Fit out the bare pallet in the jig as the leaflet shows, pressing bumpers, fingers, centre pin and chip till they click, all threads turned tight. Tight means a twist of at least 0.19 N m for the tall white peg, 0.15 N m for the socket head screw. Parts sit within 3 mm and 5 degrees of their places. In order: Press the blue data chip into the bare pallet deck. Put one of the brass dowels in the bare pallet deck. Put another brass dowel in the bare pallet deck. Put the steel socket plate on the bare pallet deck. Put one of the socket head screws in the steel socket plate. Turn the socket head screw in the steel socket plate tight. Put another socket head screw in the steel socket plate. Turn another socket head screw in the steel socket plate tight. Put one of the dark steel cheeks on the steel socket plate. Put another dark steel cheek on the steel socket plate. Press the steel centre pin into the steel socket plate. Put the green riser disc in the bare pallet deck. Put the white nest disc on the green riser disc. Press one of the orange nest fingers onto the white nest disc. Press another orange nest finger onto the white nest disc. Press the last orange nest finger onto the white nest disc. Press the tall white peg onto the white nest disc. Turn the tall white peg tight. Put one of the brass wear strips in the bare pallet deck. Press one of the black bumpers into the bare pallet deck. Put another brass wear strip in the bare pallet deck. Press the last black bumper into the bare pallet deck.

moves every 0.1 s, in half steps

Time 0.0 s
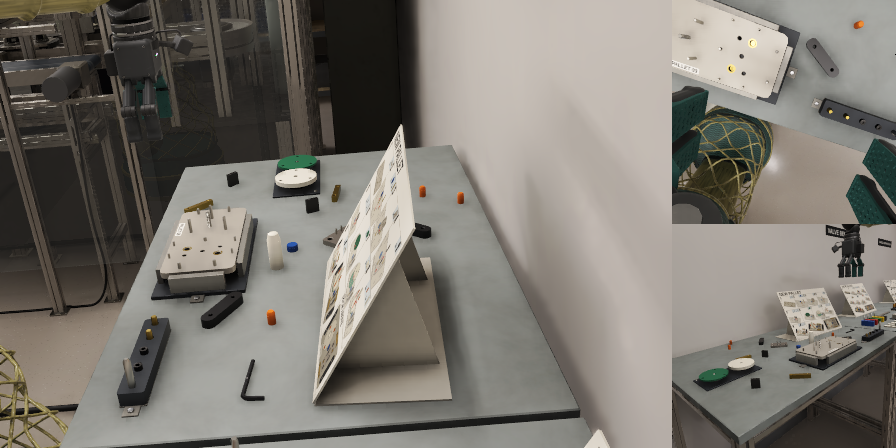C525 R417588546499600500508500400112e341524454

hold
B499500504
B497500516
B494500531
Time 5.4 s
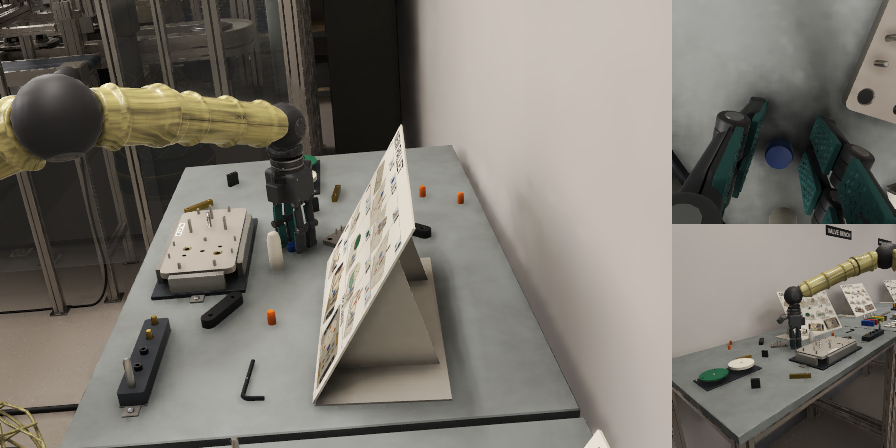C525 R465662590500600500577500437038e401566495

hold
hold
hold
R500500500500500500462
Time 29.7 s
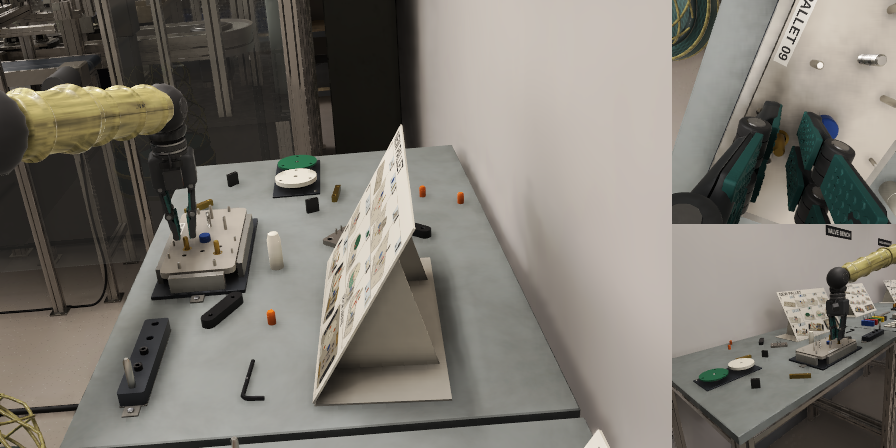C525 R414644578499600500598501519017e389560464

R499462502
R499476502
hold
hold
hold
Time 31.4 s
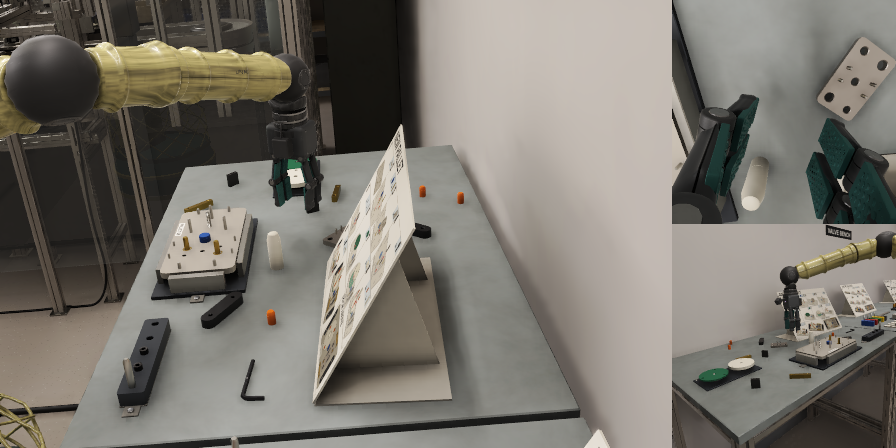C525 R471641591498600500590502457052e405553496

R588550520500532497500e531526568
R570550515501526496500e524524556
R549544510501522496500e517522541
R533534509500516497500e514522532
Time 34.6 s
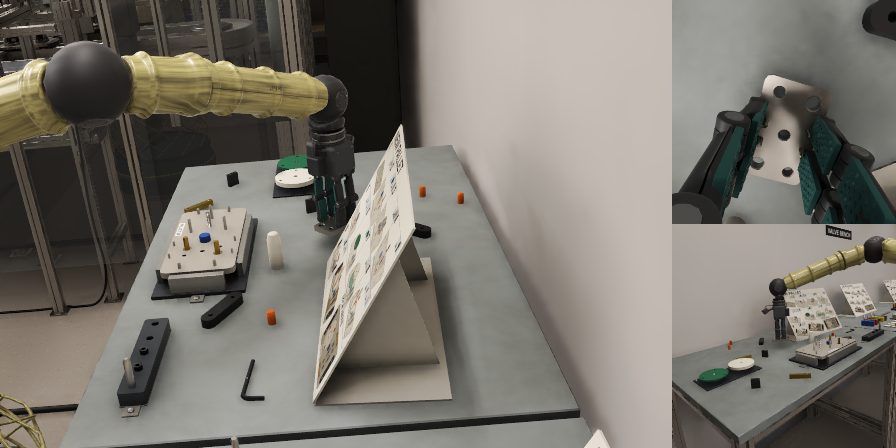C525 R485650594501600500571499429037e410558508

R424426473500530500500
R403432468500536503500e459456420
R388442465500540503500e457468416
R381460461500540503500e453478411
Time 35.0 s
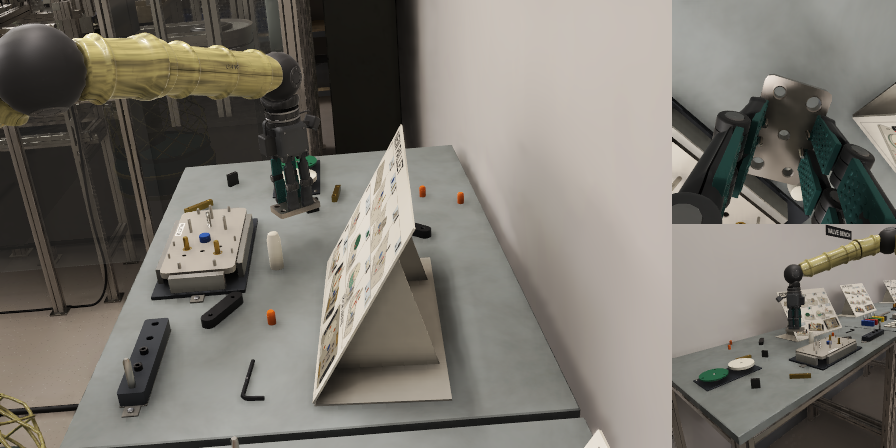C525 R467638588501600500552500415037e401549491

R377474455500540503500e452486412
R376488454500540503500e452498415
R376500457498538503500e456508420
R386510461498536503500e462516432
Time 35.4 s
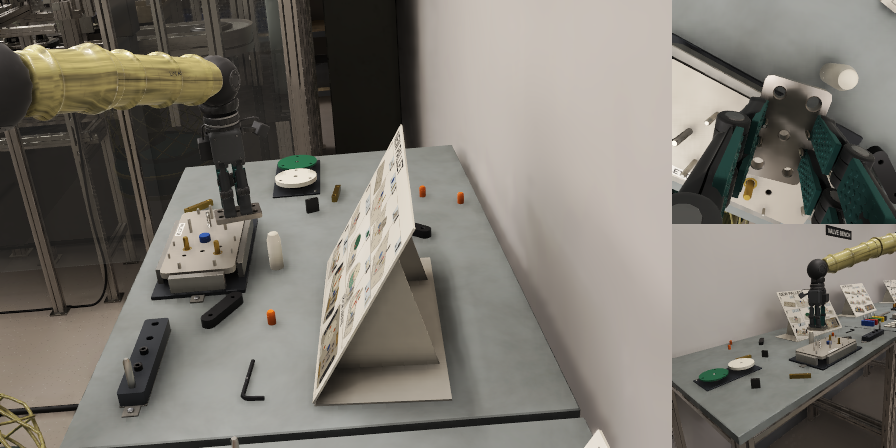C525 R437635577501600500522500402037e390548472

R401516467500532503500e467520443
R422520475500524503500e475520456
R444520483499518502500e485516472
R471514492499510502500
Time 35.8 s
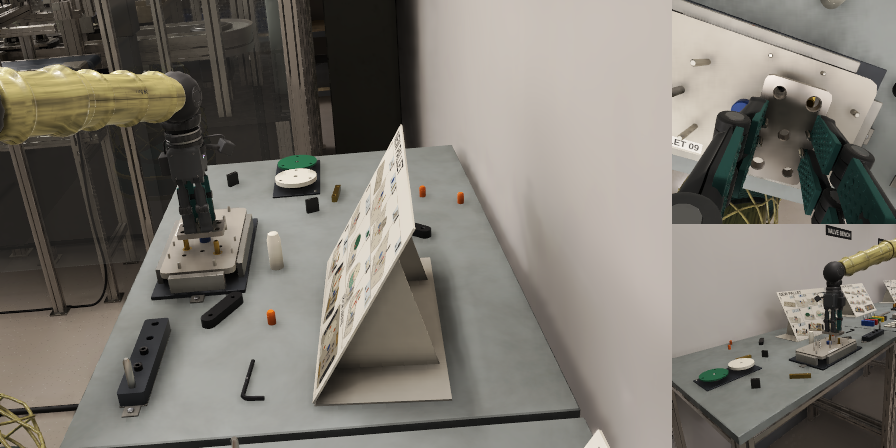C525 R423640572501600500505500400037e385552462

R491506499
hold
hold
hold
R497504500
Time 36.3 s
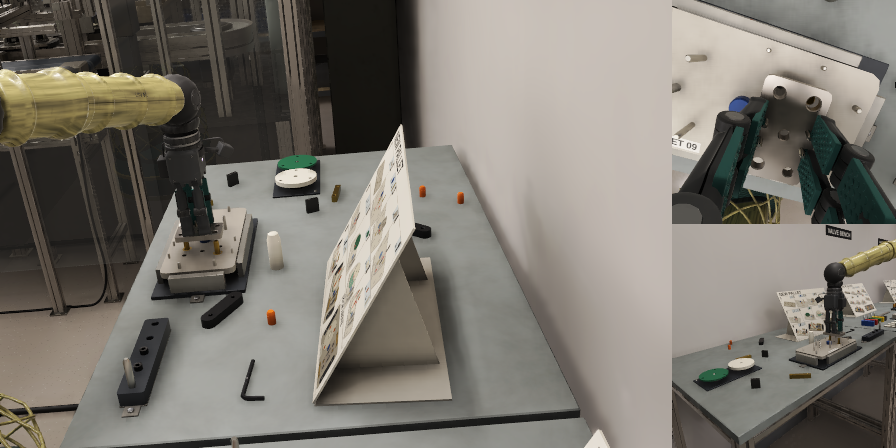C525 R423641571500600500505500400037e385553461

R496508499502502501500
R496510502
R499508502
R499510502
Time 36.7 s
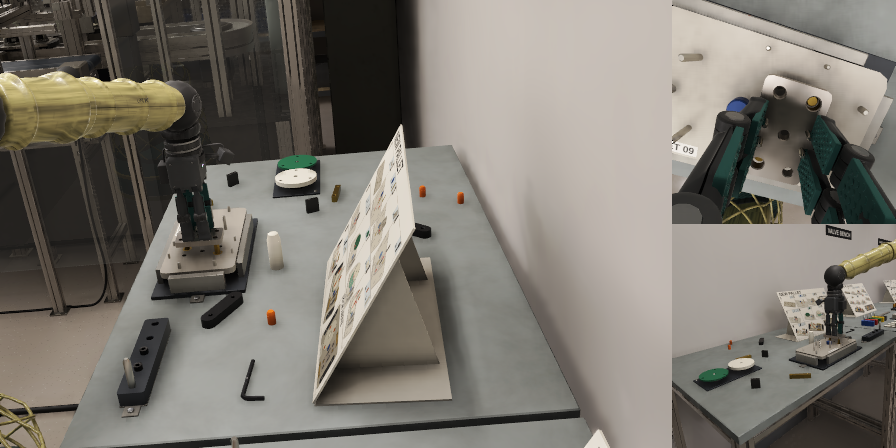C525 R422643571500600500504500400037e385553461

R498508499
R498504499
hold
hold
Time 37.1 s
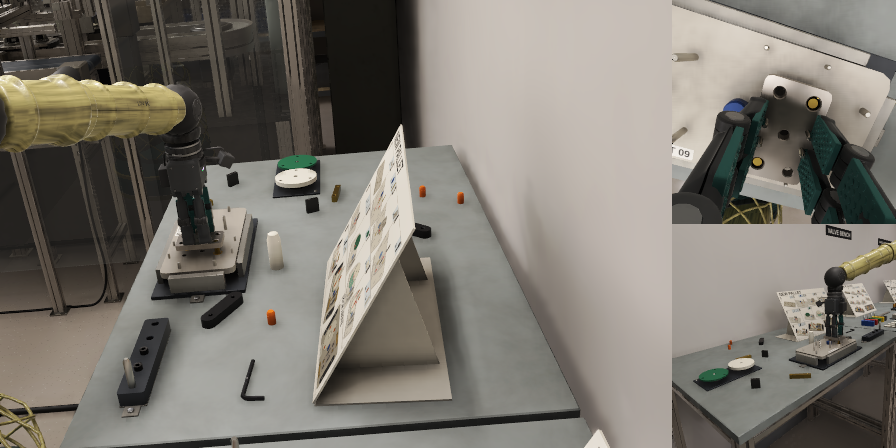C525 R422645571500600500504500400037e385554461

hold
hold
R499506502
R499516502
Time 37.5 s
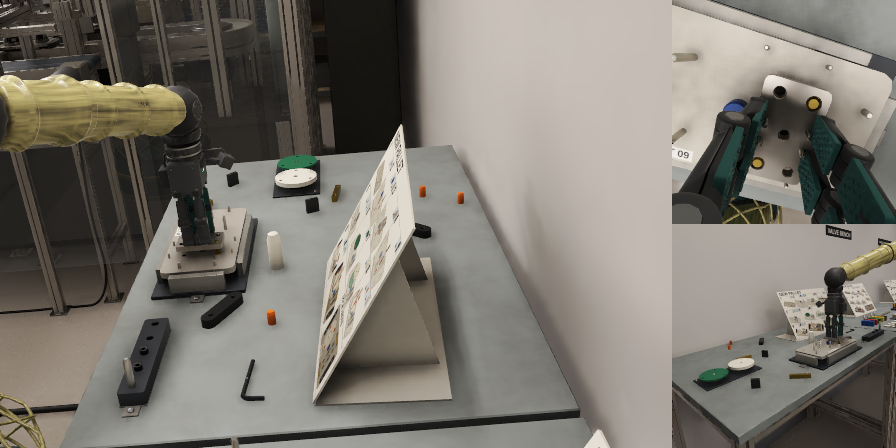C525 R422645571500600500504500400037e385554461

R499522502
R499520502
R498510499
hold
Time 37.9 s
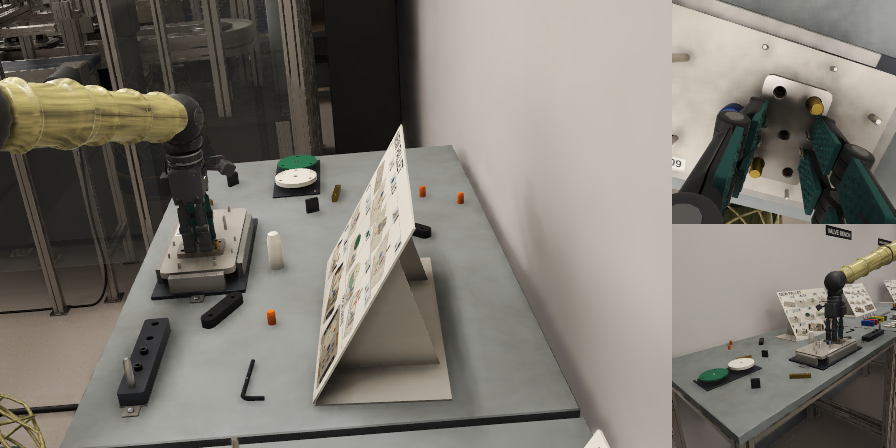C525 R422649571500600500504500400038e386554462

hold
R500504500500500500510
R500504500500500500507
hold
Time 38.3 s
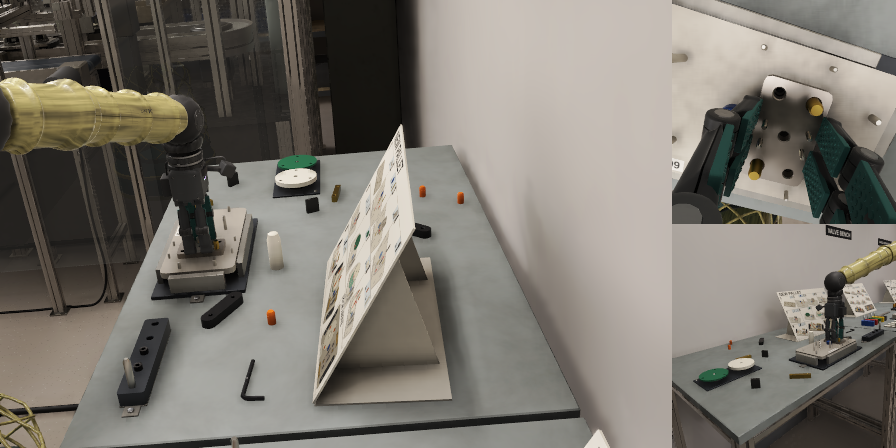C525 R422649571500600500504500400047e386554462

R499502502
R499496502
R499482502
R499466502e493498493
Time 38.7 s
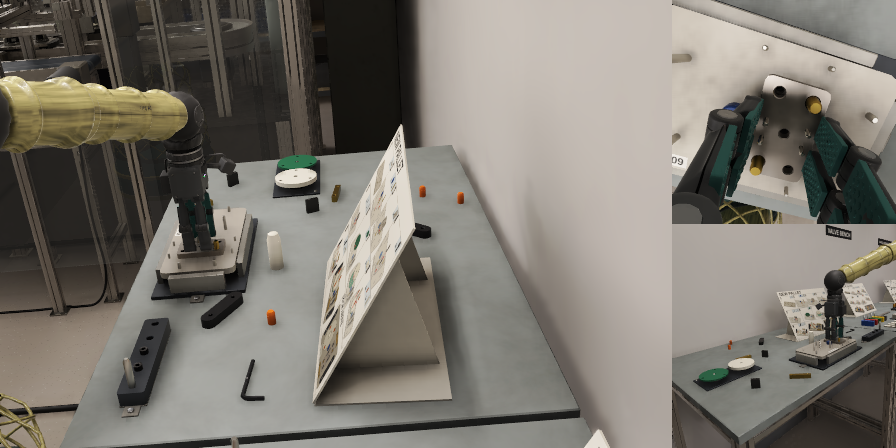C525 R422647571500600500504500400045e386554462

R497456500e491496491
R497460480500492500500e481508472
R494468447498478499500e464534443
R491476415500466500500
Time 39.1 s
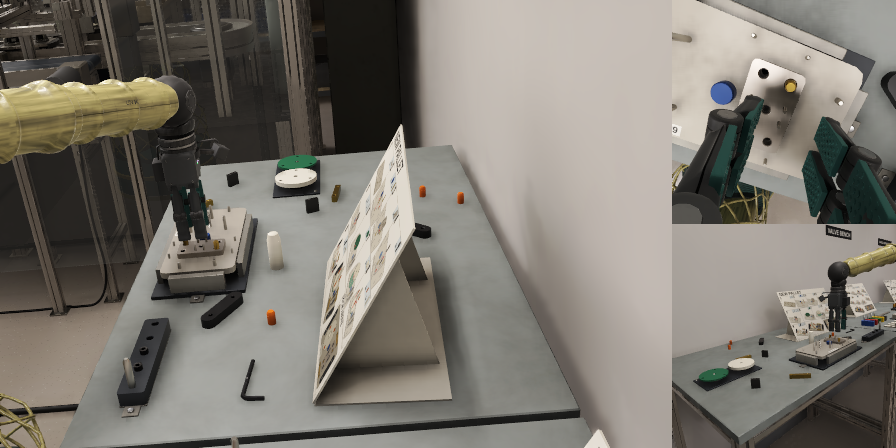C525 R421639564500600500515500401045e381557455

R488482402500460500500
R488488399497458500500
R488494399497458500500
R488500402497460500500
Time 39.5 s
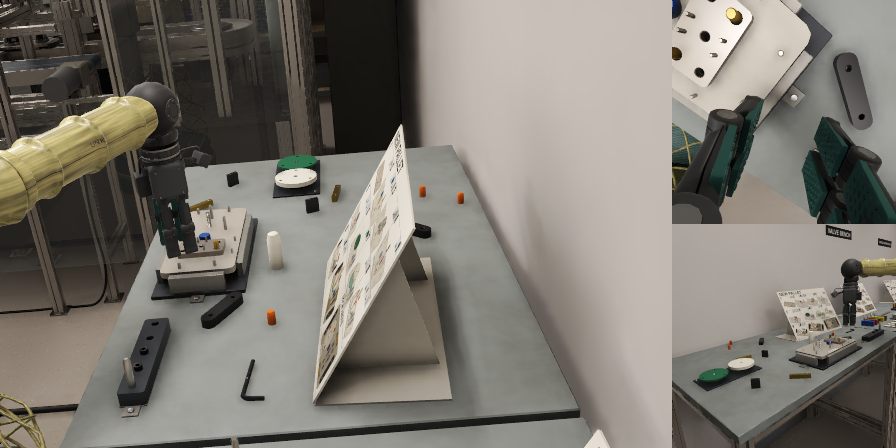C525 R420636545500600501541501409045e366580436

R488508396497458500500e429640445
R488512392497458500500e422628455
R486520388496456499500e416616463
R487528390496454499500
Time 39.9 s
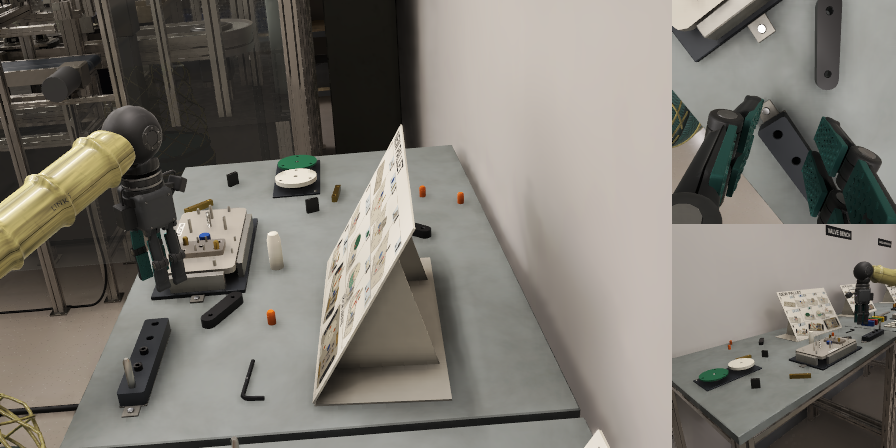C525 R417640519500600501571501430045e349609425

R488536402497458500500e418576474
R491544415497464500500e425538474
R492540435496470499500e442508479
R494534457496476499500e460504487
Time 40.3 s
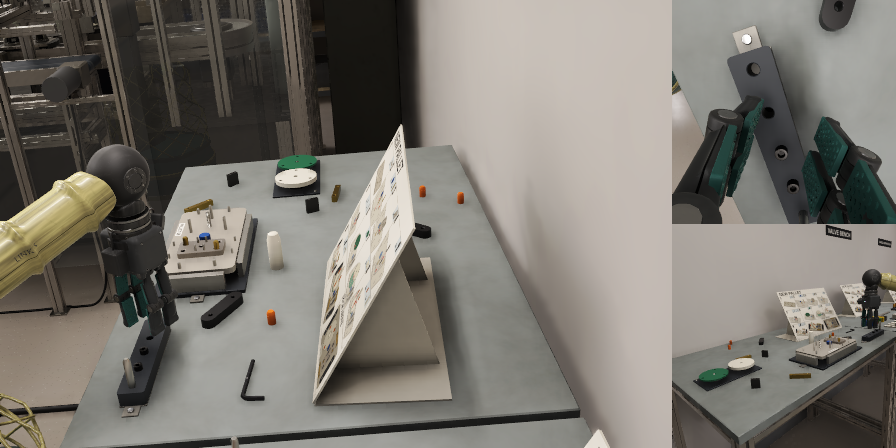C525 R415648502500600501587501450045e333621420

R496520478497486500500e479502492
hold
hold
hold
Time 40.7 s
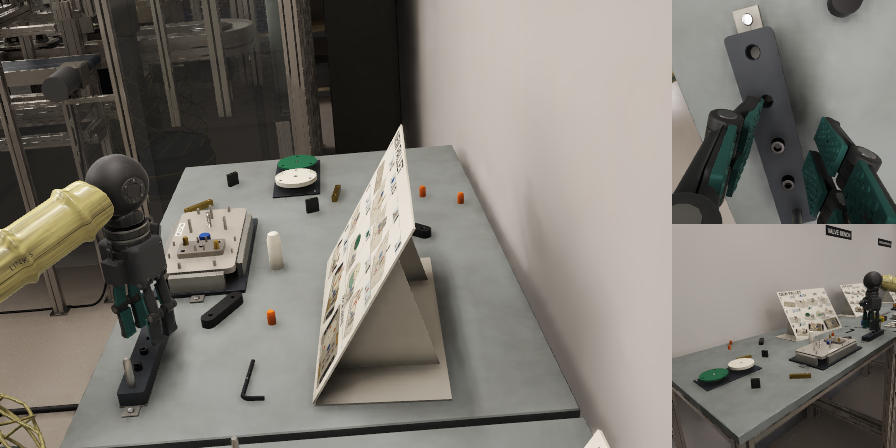C525 R415650500500600500588501453045e330621419

hold
hold
R502514501
R502526501500500497500
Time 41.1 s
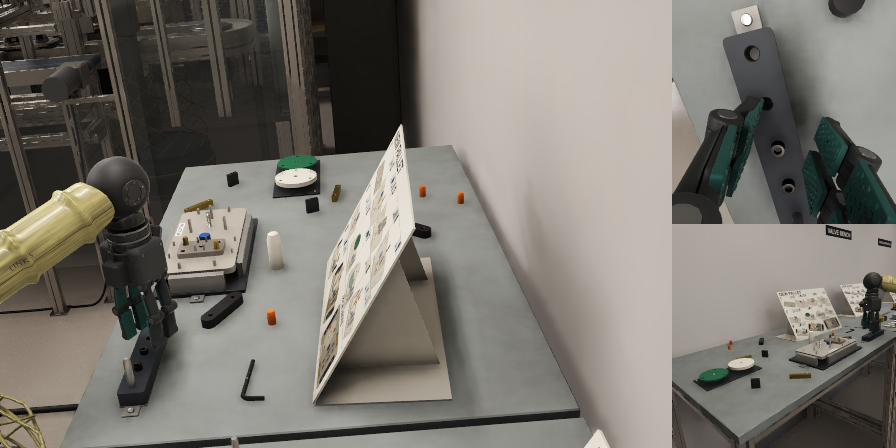C525 R415651500500600500588500453045e330621419

R500526500
R499518502
R498510503
hold
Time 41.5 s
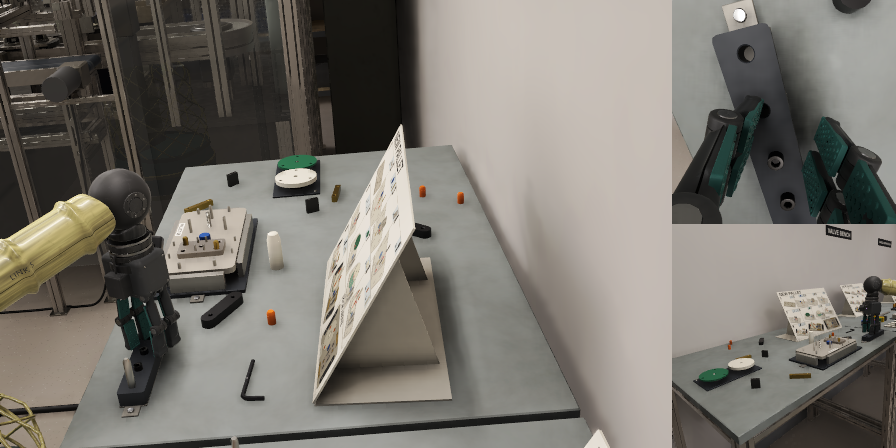C525 R415656500501600500588499453045e329621419

R497500500
hold
R498498499500500500460
R500498500500500500460
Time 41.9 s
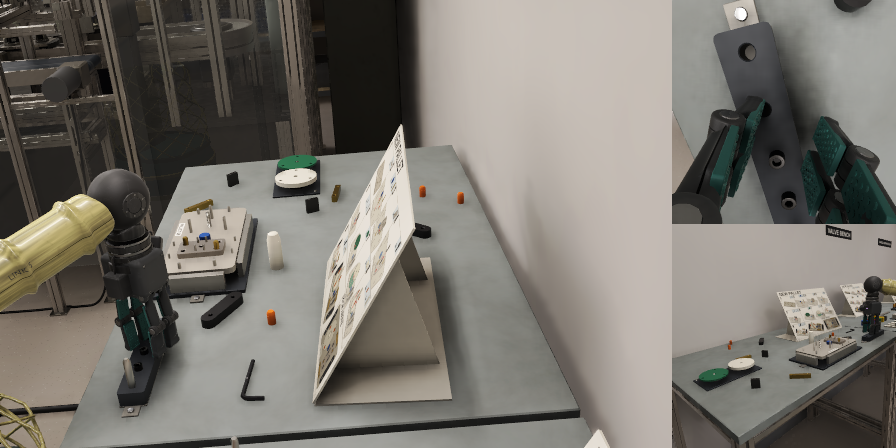C525 R415656500501600500588499453043e328622419

R499500502500500500460
R499500502500500500476
hold
hold
R500498500
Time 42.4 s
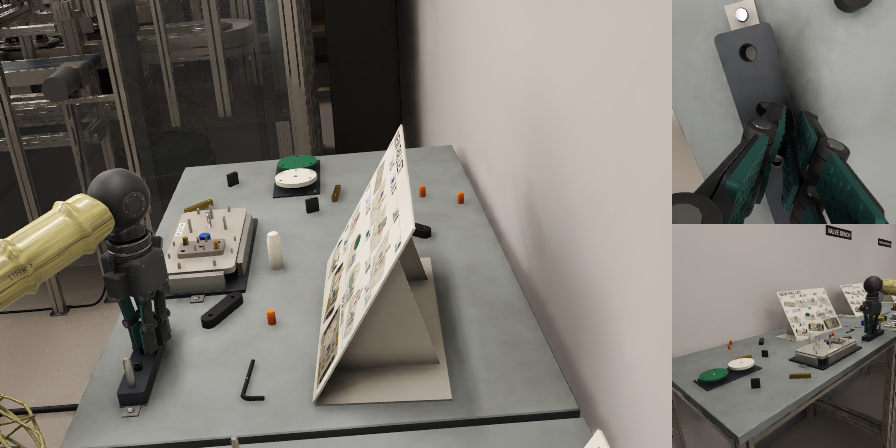C525 R415656500501600500588499453011e328622419

R500484500
R499466502
R499450502
R501442506500498500500e516474499
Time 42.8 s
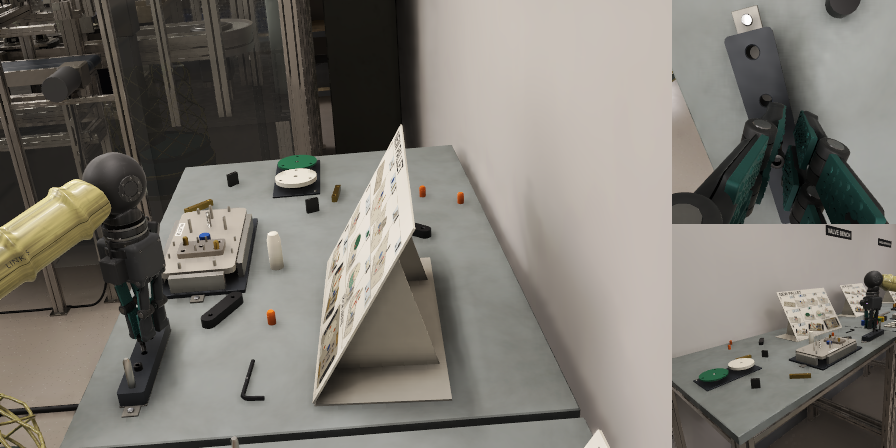C525 R415648500501600500588499453011e330621419

R504440529499492502500e538454505
R510442559499486502500e561444514
R516448585500482500500e579432524
R519458601500478500500
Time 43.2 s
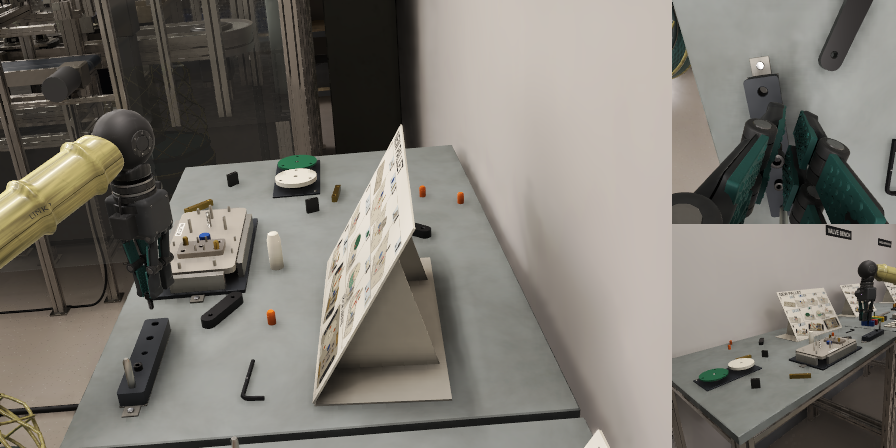C525 R418636513500600500593500464011e341609421

R518466610500478500500
R519474616503478500500
R521484617503476500500
R522492615503476500500
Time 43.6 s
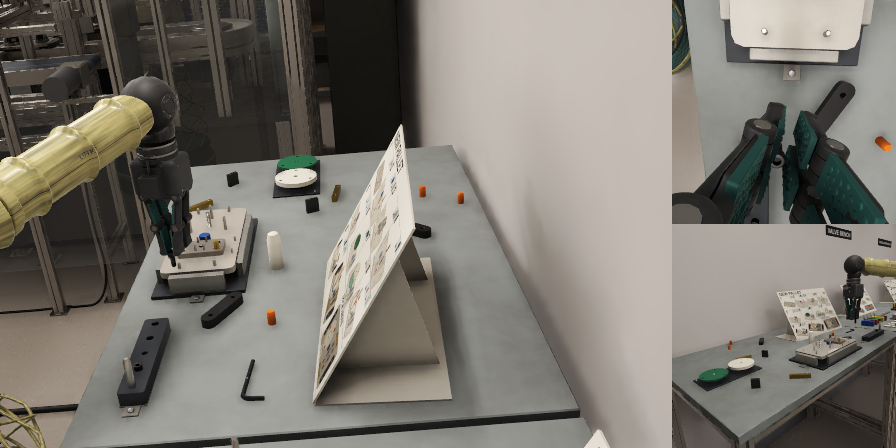C525 R422632538500600499598500480011e361590431

R522498618501478498500
R522502618501478498500
R522508615503478500500
R520516611503478500500
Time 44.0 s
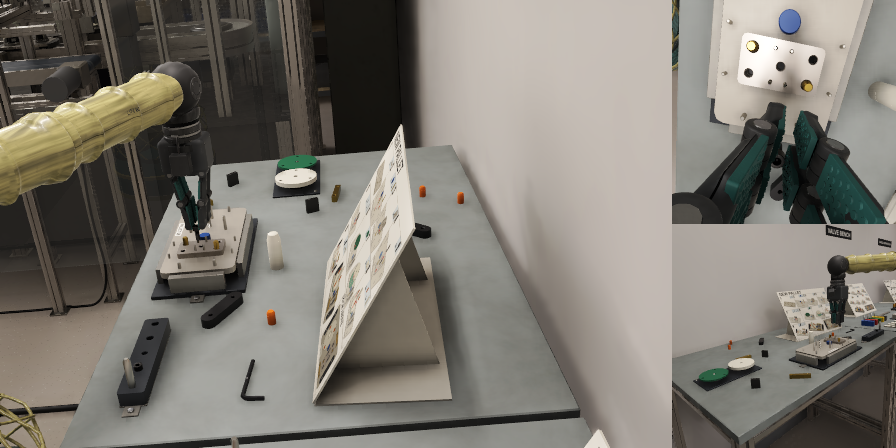C525 R426633563500600499600500497011e380572449

R517522598503480500500
R516526582503482500500
R512532560501486498500
R507536542501490498500
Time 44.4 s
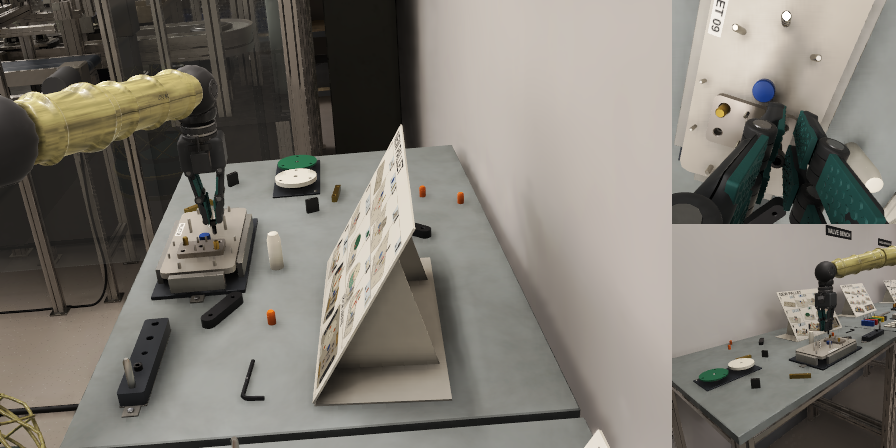C525 R429640579500600499600500509011e391563465

R504526522
R501510506
hold
hold
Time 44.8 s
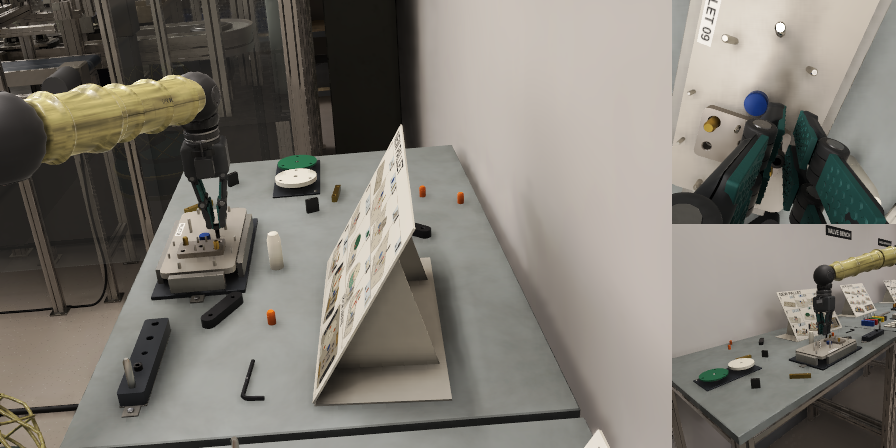C525 R430642580500600500600500510011e393563467

R500500500
hold
hold
R500504497
R500510497e501514498
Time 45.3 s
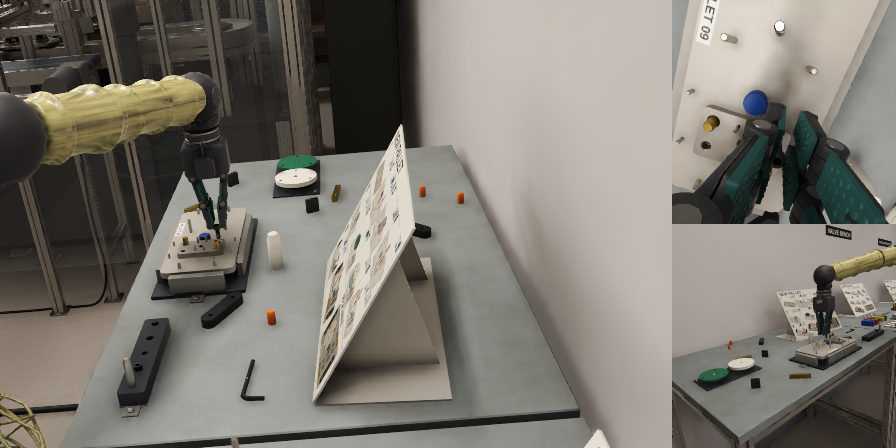C525 R430642580500600500600500510011e393563467

R500512497e501512498
R500510500
R499512502
R499516502
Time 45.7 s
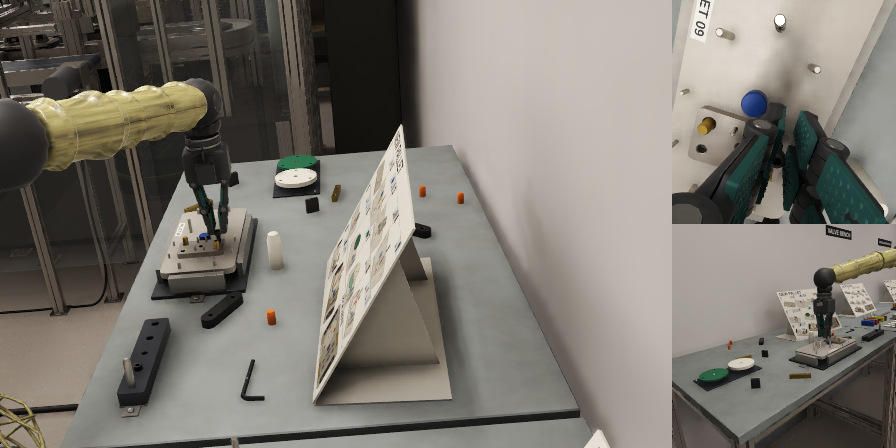C525 R430645580500600500600500510011e393565467

R500516500
R500516500
hold
hold
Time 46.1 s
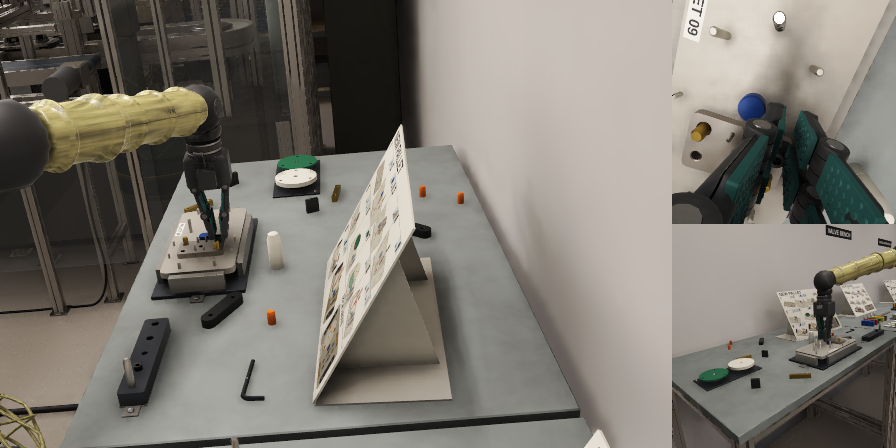C525 R430647580500600500600500510011e393565467

R507508497500546500500
R515508496500590500500e502500504
R517508493500608500500e500500500
R517508490502610501500e498502496
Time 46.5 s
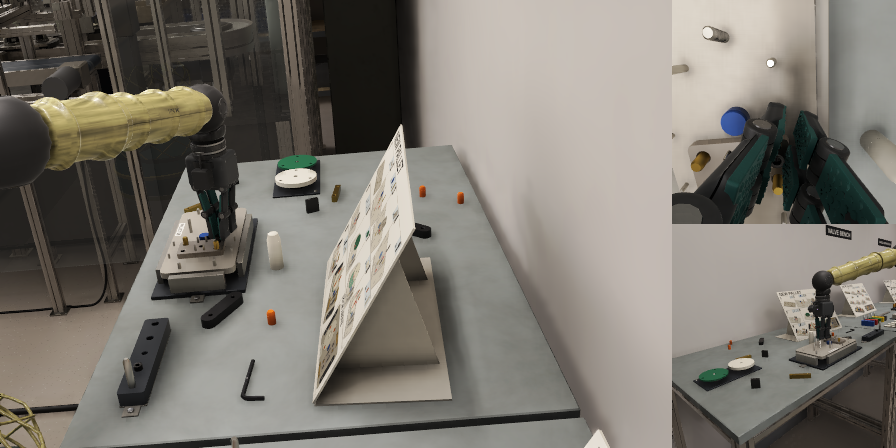C525 R432648579500600500591500458011e394565468

R515508486500608500500e498502496
R511508484500608500500e494500491
R508508481500608500500e492500490
R505508482500606500500e492500490
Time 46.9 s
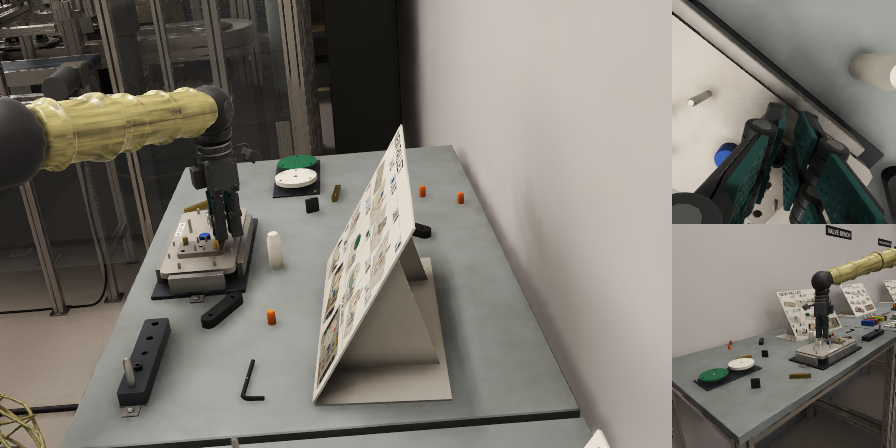C525 R435648576500600500532500405011e392564466

R503508482498596499500e494504491
R501508488498558499500
hold
hold
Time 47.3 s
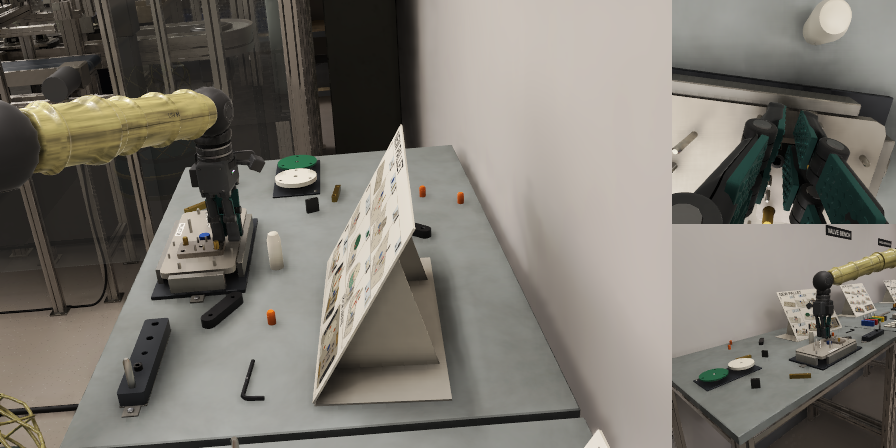C525 R435648574500600500488500401011e391565465

R501506498498500499510
R500508500498500499505
hold
hold
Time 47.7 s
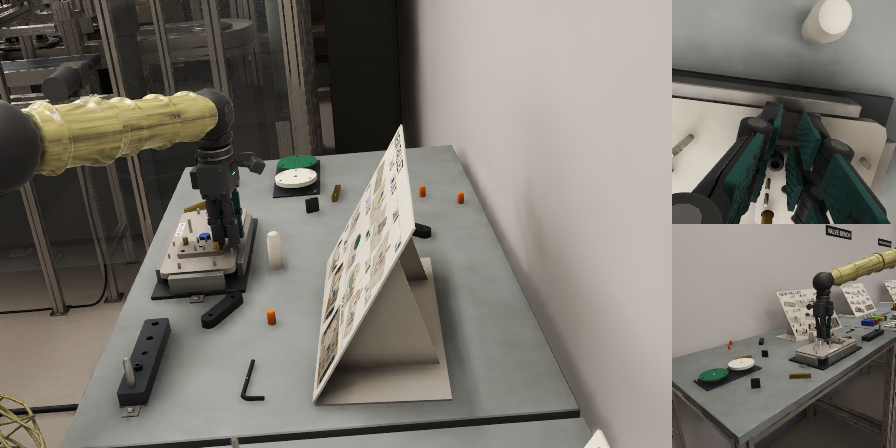C525 R435649574500600500488500401016e392565465

hold
R498496503
hold
hold
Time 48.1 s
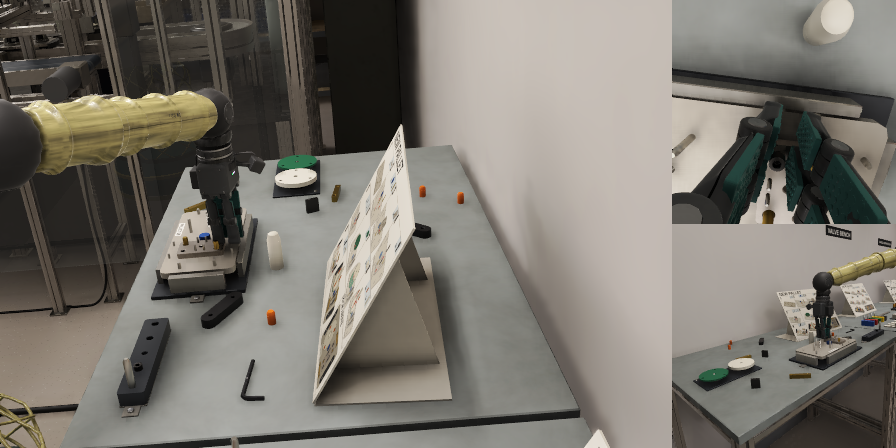C525 R435649574500600500488500401016e392565465

hold
hold
R497500508500458500500
R497500515500414500500
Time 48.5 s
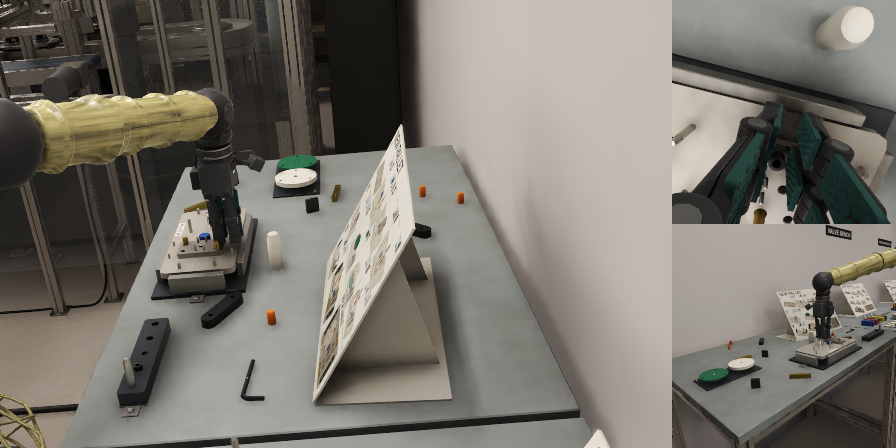C525 R435649575500600500509500400016e392564466

R496500517500398500500e508502510
R492500514500396500500e507508507
R489500512498396499500e505506506
R488498511500394497500e504504505
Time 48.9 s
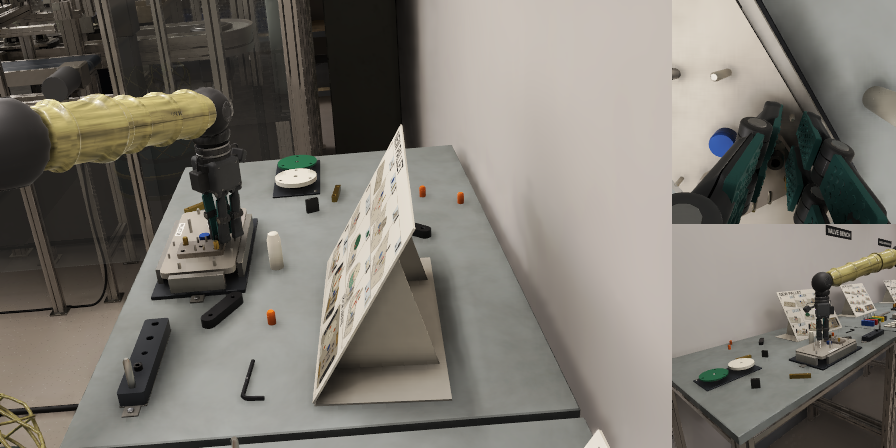C525 R434649578500600500577499436016e393565468

R485500511500392500500e502504501
R483500507500392500500e500504497
R483500503500400500500e497506493
R489498502500436500500e500504497
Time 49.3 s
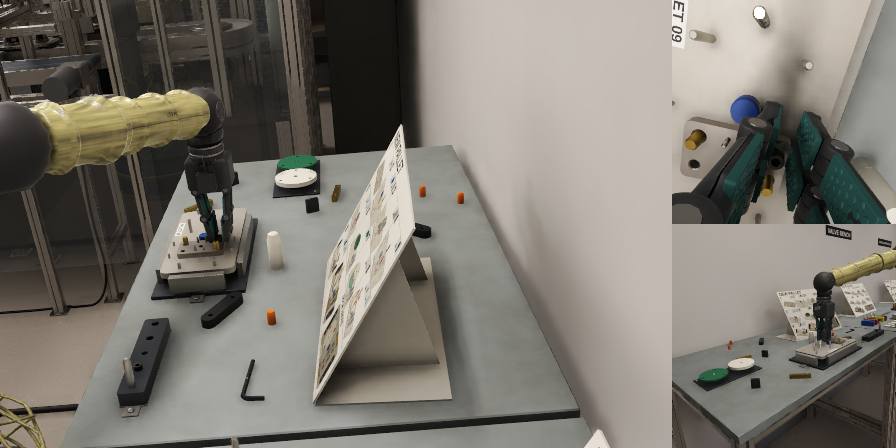C525 R430649579500600500600500506016e393566467

hold
hold
hold
R506500499500544500484
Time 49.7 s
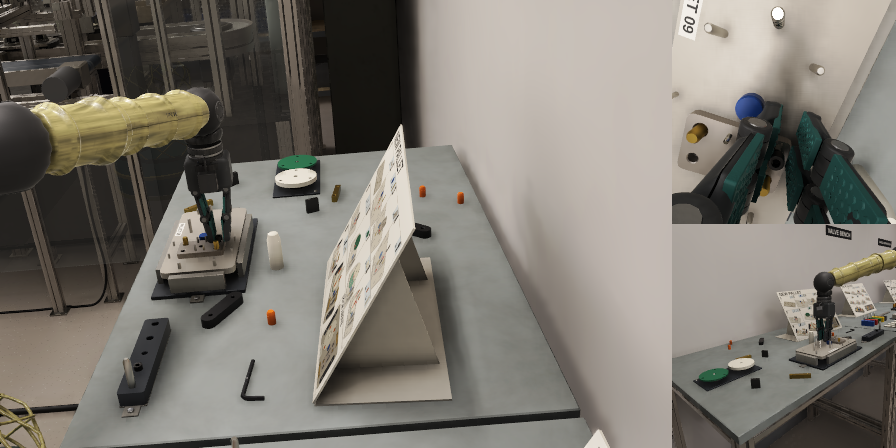C525 R430649579500600500600500506016e394566467

R513500499500586500500
R515498496500604500500e500498503
R515498493500608500500e498502496
R514498490500608500500e496496495
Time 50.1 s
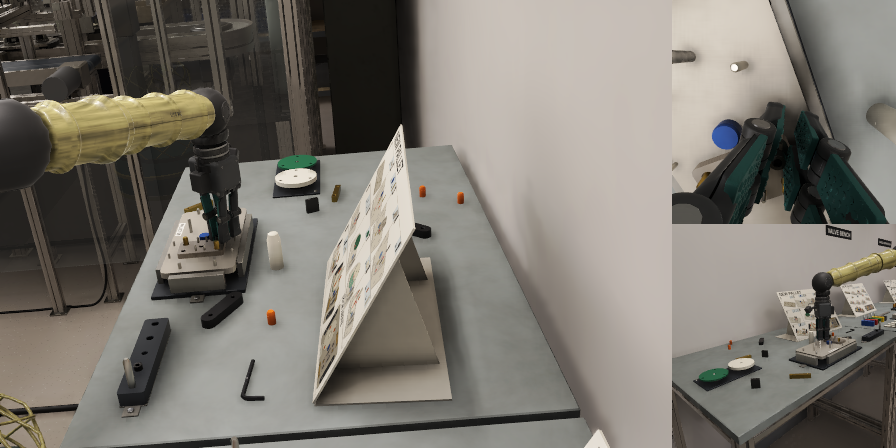C525 R433649578500600500575500434012e393565468

R512498486500608500500e495494494
R510498485500606500500e495498494
R506498485500604500500e495500494
R505498486500598500500e494502491
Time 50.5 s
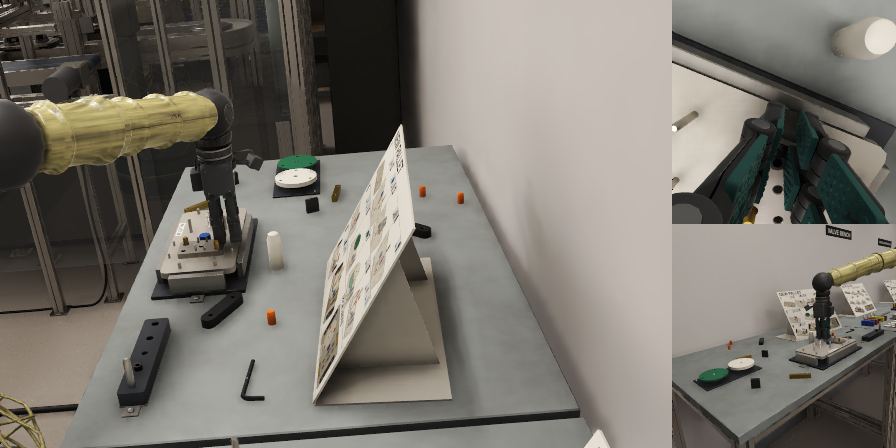C525 R435649575500600500505500400012e392565466

R503498492498560499500
R502498497498520499500
hold
hold
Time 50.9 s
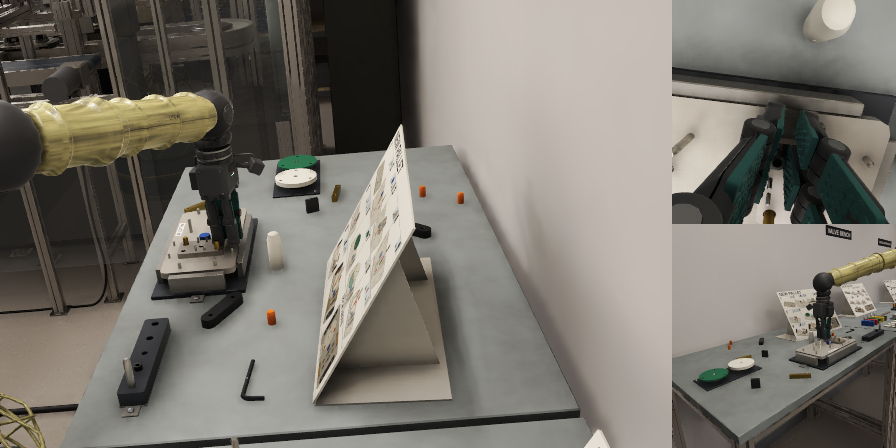C525 R435649574500600500487500401012e392565465

R503498500500500500510
R503498500500500500504
hold
R499498502
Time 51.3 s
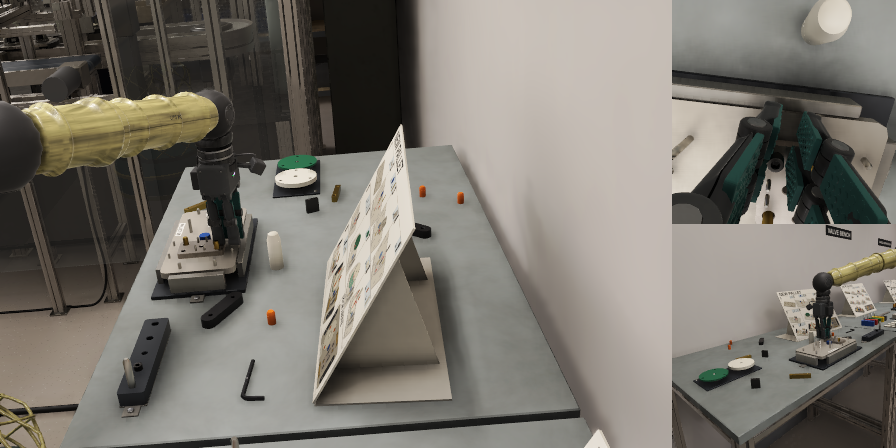C525 R435649574499600500487500401016e392565465

hold
hold
hold
R497500508498456499500
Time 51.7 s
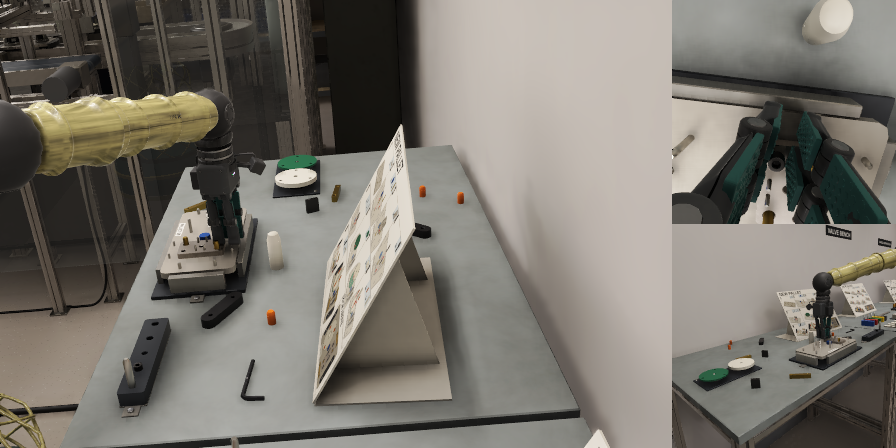C525 R435649574500600500491500400016e392565465

R496500517498412499500
R493498520500396500500e508502510
R494498515500396500500e507510507
R492500511500396500500e505506506
